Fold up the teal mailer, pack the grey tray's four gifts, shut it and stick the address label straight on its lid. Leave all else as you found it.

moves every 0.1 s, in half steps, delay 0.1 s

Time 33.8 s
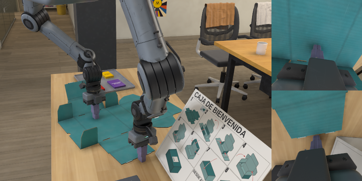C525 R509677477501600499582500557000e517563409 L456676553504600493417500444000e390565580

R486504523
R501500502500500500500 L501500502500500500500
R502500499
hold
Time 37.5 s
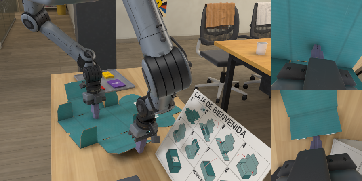C525 R506667482486597520583500556000e519558403 L457676554505600493417500444000e390565581

R466464549523500514500
R465466547519500512500
R466468549512500509500
R468470548509500506500
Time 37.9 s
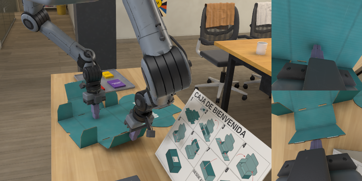C525 R499660492477591534583500556000e519558401 L457676554505600493417500444000e390565581

R467472550508500505500
R467476546
R467478546
R469482545497500499500
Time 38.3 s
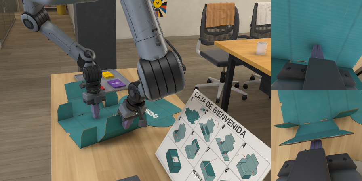C525 R492654502475589537583500556000e516561405 L457676554505600493417500444000e390565581

R470488547495500496500
R470494547492500495500
R469500545489500493500
R476500538488500491500
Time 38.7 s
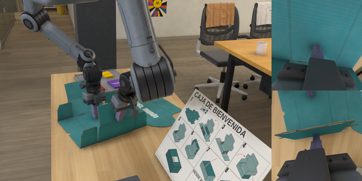C525 R485652513478592533583500556000e512567413 L457676554505600493417500444000e390565581

R498498501491500494500
R527494460492500495500 L498514501
R546490432492500495500 L498502501
R550484428491500494500 L498488501
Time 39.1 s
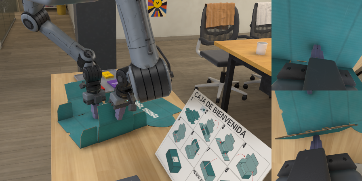C525 R487651510482595526583500556000e511569416 L456676554505600493417500444000e390565581

R549476426488500491500 L500474500
R546462430486500492500 L502468496500500500540
R534436451489500493500 L511480479497500499540
R514418477490500495500 L523494460495500496540
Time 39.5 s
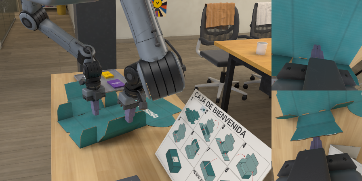C525 R497643495488598518583500556000e517562406 L457670553505600493417500444000e388564582

R484442524492500495500 L527500453494500494540
R456478566493500497540e493552605 L526500454493500497540
R432502581495500499540e509544623 L524498455493500497529
R428516570496500498540e500534603 L527498453495500496500
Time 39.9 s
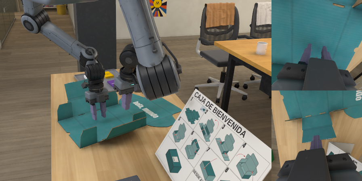C525 R491633502491599513583500556000e516567417 L462670543508599488417500444042e391566578

R415528533497498499540e485520552 L525500449495500496500
R404538500499498498540e496504512 L524502450493500497500
R408546476499500498540e522492501 L521508461495500496500
R420552465497500499540e537490510 L515514475496500498500
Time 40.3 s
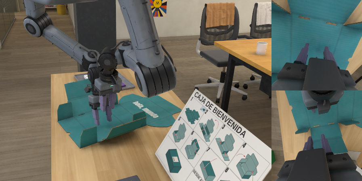C525 R472640507493599511582500557036e515572430 L468670532511598484417500444050e395569574

R431562453496500498540 L507520489
R444564447495500496536 L502522499
R468540463 L501514502
R488512488 L500504500
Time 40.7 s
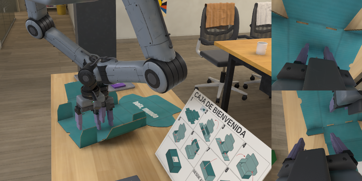C525 R458652497496600507582499557093e521570435 L470674530511598483417500443050e398571571

hold
hold
hold
hold
R502526503 L500504500
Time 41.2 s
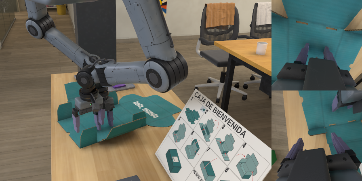C525 R458653497495600508582500557094e522570436 L470674530512598483417500444050e398571571

R501554506 L500508500
R500562507500502500500 L501510502
R500556507 L501510502
R508534509 L501514502
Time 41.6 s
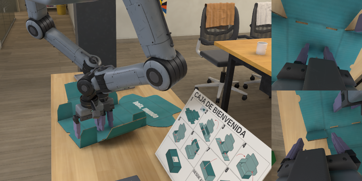C525 R458662498495600508583500556094e522571440 L470675530512598483417500444050e398571571

R515510510 L501518502
R519488507
R519474507
R524468513
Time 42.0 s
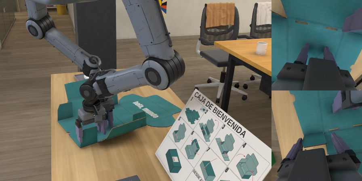C525 R460666500495600508583500556094e522571442 L470675530512598483417500444050e398571571

R532468518
R540470523e507498496
R544472527e506498499
R551476530e503498501
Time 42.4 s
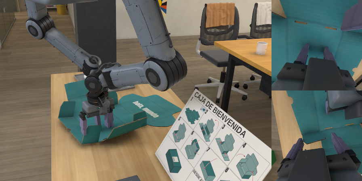C525 R464659503494600507582501557094e523570439 L470675530512598483417500444050e398571571

R552482532
R555492532
R554498531
R550506528
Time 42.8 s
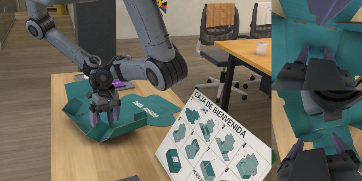C525 R473654509493600507583502556094e523570439 L470675530512598483417500444050e398571571

R542512526
R535516519
R526518512
R516518504
